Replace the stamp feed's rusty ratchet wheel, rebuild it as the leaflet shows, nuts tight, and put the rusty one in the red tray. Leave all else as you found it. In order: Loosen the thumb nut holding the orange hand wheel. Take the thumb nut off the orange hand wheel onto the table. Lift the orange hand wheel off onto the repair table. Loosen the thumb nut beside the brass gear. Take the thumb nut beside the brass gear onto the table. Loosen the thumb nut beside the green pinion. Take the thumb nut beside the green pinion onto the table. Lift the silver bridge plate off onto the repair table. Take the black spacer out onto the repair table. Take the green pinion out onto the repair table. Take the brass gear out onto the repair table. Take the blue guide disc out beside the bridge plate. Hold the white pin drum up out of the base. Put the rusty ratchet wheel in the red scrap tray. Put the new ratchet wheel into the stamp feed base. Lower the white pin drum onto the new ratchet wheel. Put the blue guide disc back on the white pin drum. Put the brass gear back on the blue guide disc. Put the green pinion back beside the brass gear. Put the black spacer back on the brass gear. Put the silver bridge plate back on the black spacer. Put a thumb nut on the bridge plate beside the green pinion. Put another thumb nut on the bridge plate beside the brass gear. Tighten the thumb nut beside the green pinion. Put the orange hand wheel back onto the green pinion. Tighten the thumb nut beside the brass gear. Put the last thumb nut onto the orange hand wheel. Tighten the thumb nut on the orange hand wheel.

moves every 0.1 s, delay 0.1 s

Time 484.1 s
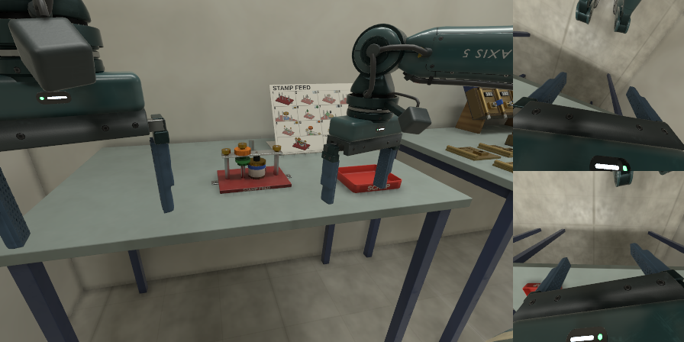C524 R544552342499600500410499457110e602503295 L465535298500600500409500458110e410493248 E474524

hold
R500499500 L500498500
R500494500e500494500 L500494500e500494500
R500488500e500488500 L500489500e500488500
R500483500e500482500 L500483500e500482500
R500479500e500479500 L500479500e500480500
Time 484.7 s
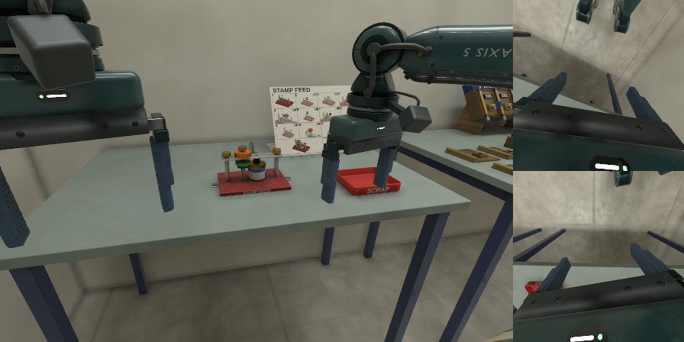C524 R544552342499600500410499457110e602504294 L465535298500600500409500458110e411494248 E474524

R500474500e499477500 L500474500e501477500
R500474500e499477500 L500475500e501478500
R500476500e499478500 L500476500e501478500
R500478500e500478500 L500478500e500479500
R500479500e500478500 L500478500e500478500
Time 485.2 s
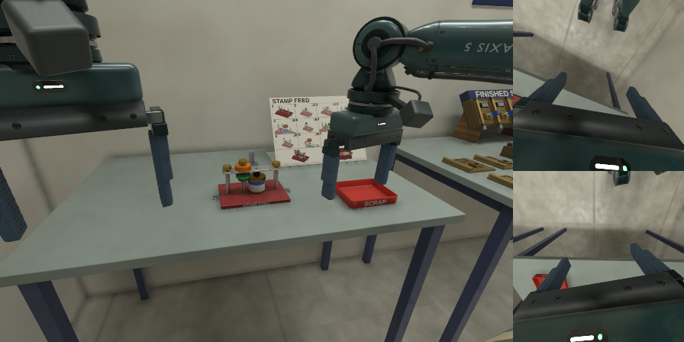C524 R544550342499600500410499457110e601504294 L465533298500600500409500458110e411494248 E474524

R500479500e500478500 L500478500e500478500
R500480500e500479500 L500480500e500478500
R500479500e500479500 L500480500e500479500
R500479500e500479500 L500479500e500479500
R500478500e500479500 L500478500e500479500
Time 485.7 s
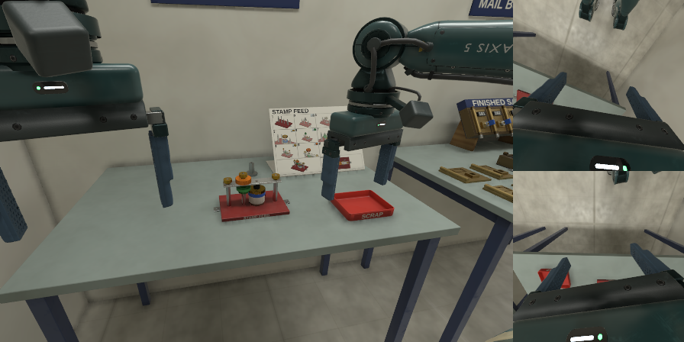C524 R544550342499600500410499457110e601503294 L465533298500600500409500458110e411492248 E474524

R500480500e500479500 L500480500e500479500
R500480500e500479500 L500479500e500479500
R500480500e500479500 L500480500e500479500
R500479500e500479500 L500479500e500479500
R500479500e500479500 L500479500e500479500
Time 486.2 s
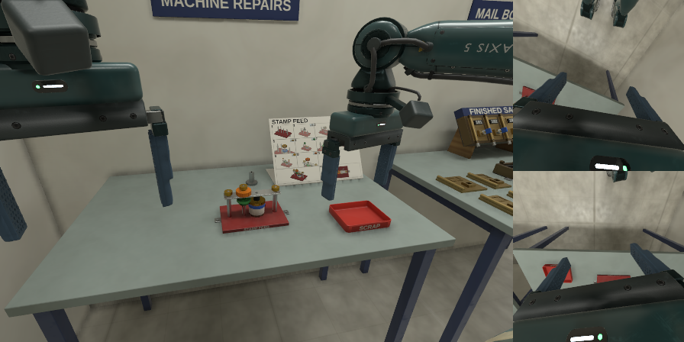C524 R544550342499600500410499457110e601503294 L465533298500600500409500458110e411492248 E474524

R500480500e500480500 L500480500e500479500
R500482500e501480500 L500482500e499480500
R500486500e502481501 L500486500e498481501
R500491500e501488501 L500491500e498487501
hold
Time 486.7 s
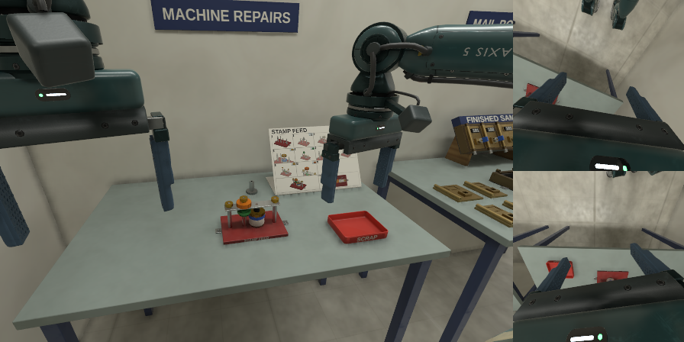C524 R544552342499600500410499457110e602504295 L465535298500600500409500458110e410493249 E474524

hold
R500499500
hold
hold
B501500500
B505497498
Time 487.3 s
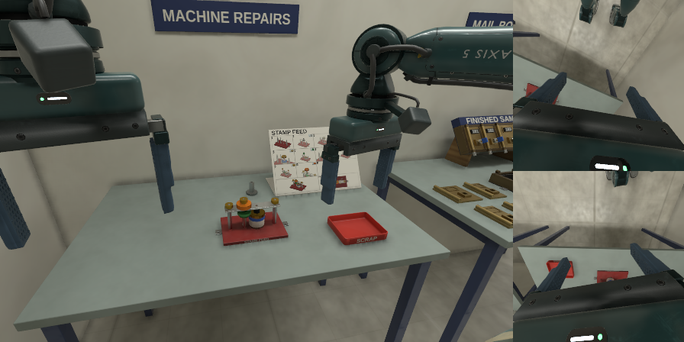C524 R544552342499600500410499457110e602504295 L465535298500600500409500458110e410493249 E474524

B513493495
B523489491
B531485488
B538481485
B545477482
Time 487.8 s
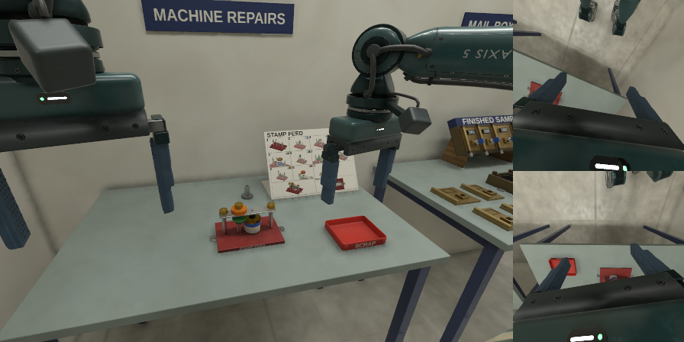C524 R544552342499600500410499457110e603504297 L465535298500600500409500458110e411493252 E474524

B551475480
B556472478
B559470477
B562468475
B563468475
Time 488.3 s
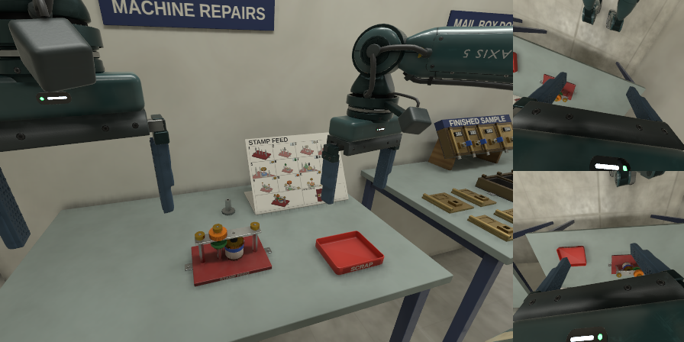C524 R544552342499600500410499457110e603504297 L465535298500600500409500458110e411493253 E474524

B564468475
B562469476
B560469476
B557471477
B553473479
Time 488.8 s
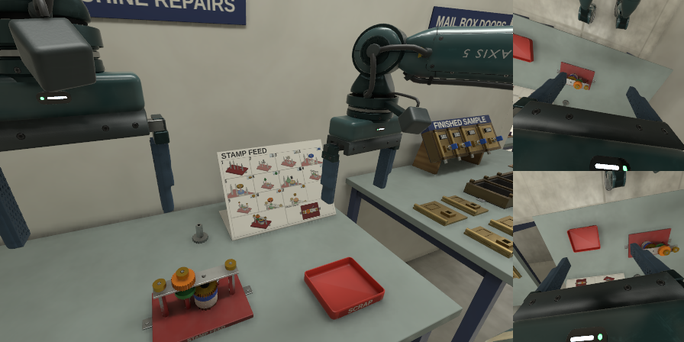C524 R544552342499600500410499457110e603504297 L465535298500600500409500458110e411493252 E474524

B548476481
B542479484
B534484487
B525488490
B517491493
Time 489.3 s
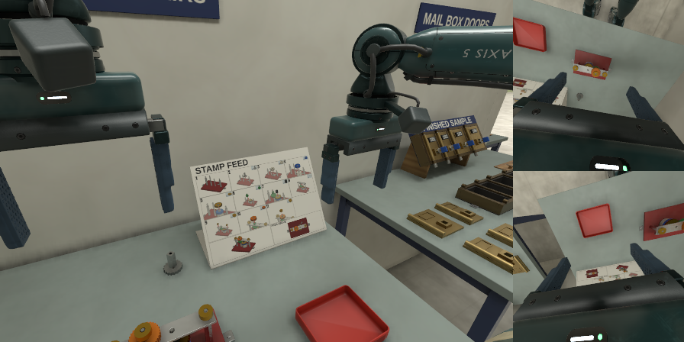C524 R544552342499600500410499457110e602503294 L465535298500600500409500458110e410493248 E474524

B509495496
hold
hold
hold
hold
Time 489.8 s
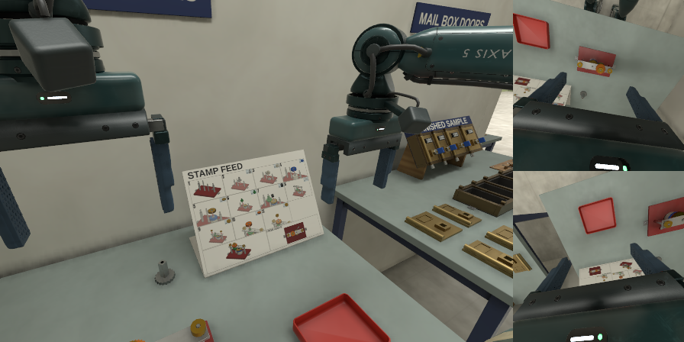C524 R544552342499600500410499457110e602504295 L465535298500600500409500458110e411493249 E474524

hold
E503503
E521521
E551551
E579580
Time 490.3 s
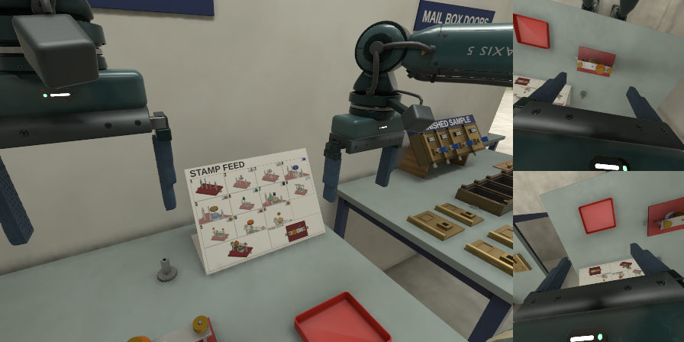C526 R549551341499600500408499461110e605503291 L468534300500600500408500462110e411492252 E476526

E592593
E582582
E554553
hold
hold
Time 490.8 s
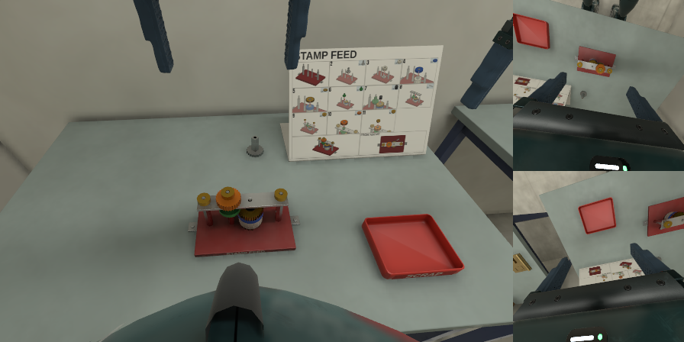C549 R589542317499600500400499499110e621494249 L499526310500600500400500500110e428483288 E499549

hold
hold
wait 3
R501500500
R502500499500502501500
R505501498501504501500
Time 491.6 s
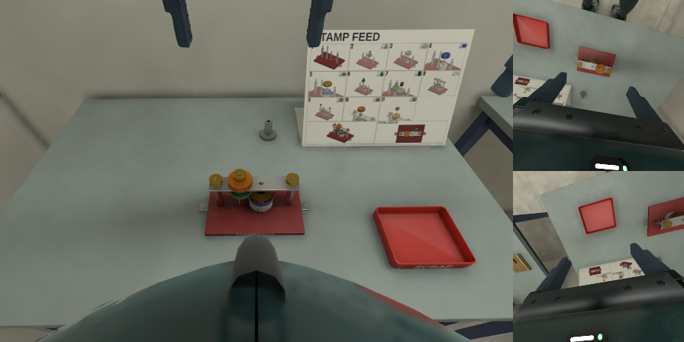C550 R591542315499600500400499502110e622494247 L501525310500600500400500502110e429483290 E500550

R507502497501506502500
R509503496501508503500e505505490
R510503495502510503500e505505487
R511504495502511504500e507508486
R512506494502512505500e509513486
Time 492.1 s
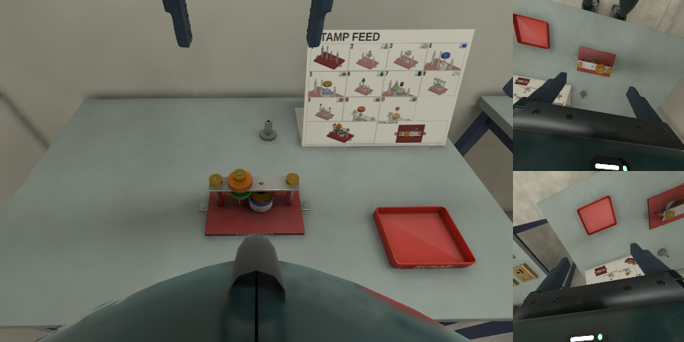C550 R595544313494600504402493517110e625498241 L501525310500600500400500502110e429483290 E500550

R512509494501514506500e509514485
R511510494501515507500e510517485
R509512494501515508500e510520485
R506514495501515509500e510522486
R503516496500515510500e511527488
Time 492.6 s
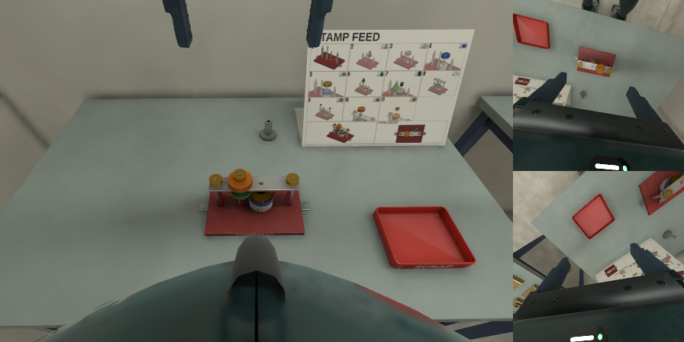C550 R601549310482598509412479542110e630507233 L501525310500600500400500502110e429483290 E500550

R499517498499515511500
R495519499499515512500e509529494
R490519501498514512500e508530497
R484519504497513512500e507531503
R480519506495513512500e506532509
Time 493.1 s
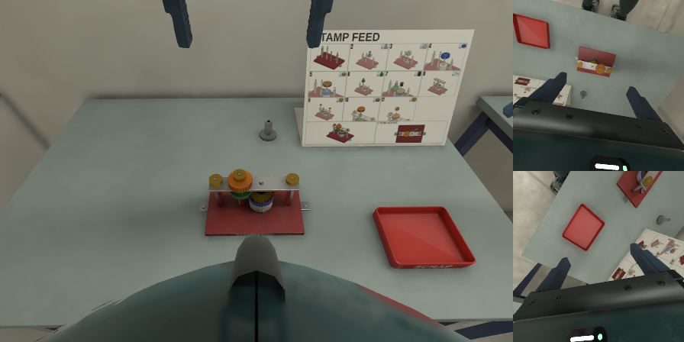C550 R598558310466593514430465562110e634520231 L501525310500600500400500502110e429483290 E500550

R476519508494512512500e505532513
R473518509492512512500e504530518
R470516511490512511500e501528523
R467514512489511509500e499524528 Le501499500
R465513512488510506500e497519532
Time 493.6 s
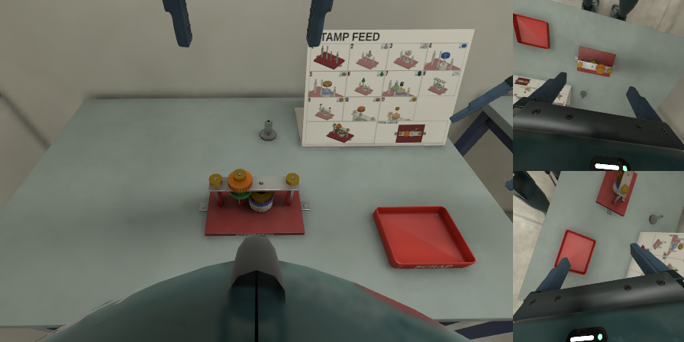C550 R583568315448585510456464582110e636538241 L501525310500600500400500502110e429483290 E500550

R462511512487510504500e495513535
R461510511486510501500e492509538
R463507510487509499500e490503538
R465505508489508496500e489497536
R468505507490508494500e488491534
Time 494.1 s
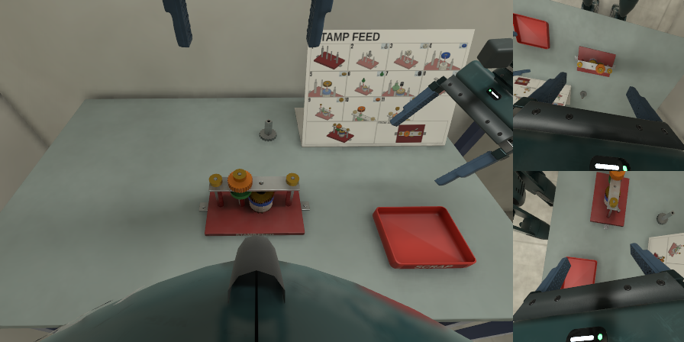C550 R563572321448586498471484594110e632542261 L501525310500600500400500502110e429483290 E500550

R471504506491508492500e487487533
R475503505492509490500e485483531 Le500500500
R480502505493510488500e484480528
R484502504495510487500e485478524
R489502504497510487500e485477520
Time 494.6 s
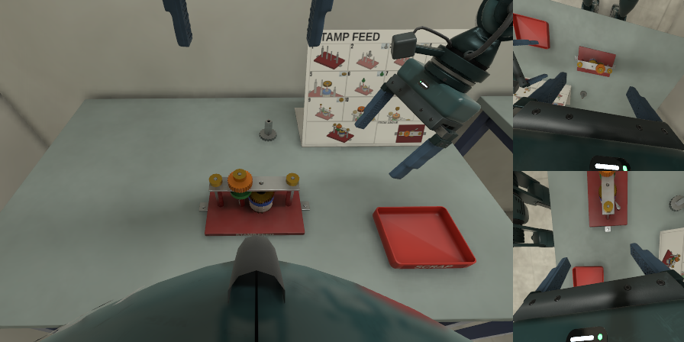C550 R551574324462592493484502599110e625535274 L501525310500600500400500502110e429483290 E500550

R492501504498509487500e486475516
R496500505499510488500e486476513
R499499505501510488500e485474511
R501499505501509488500e487478509
R502498505502509489500e488480507
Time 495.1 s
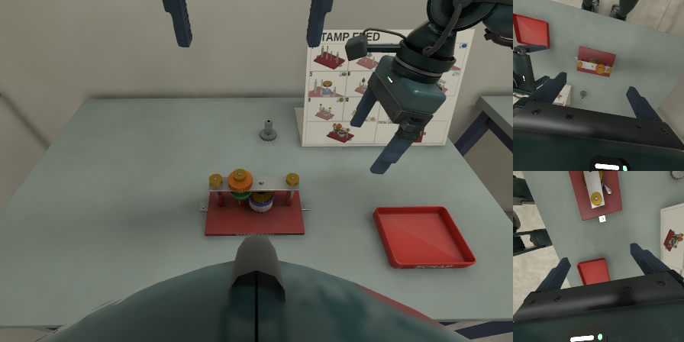C550 R549574327486599496505505600110e616520284 L501525310500600500400500502110e429483290 E500550

R503498505502508491500e490481504
R504498504502507493500e492484502
R504498503502505494500e493487501
R504498502502504495500e494490501
R503498502501503497500e496494501
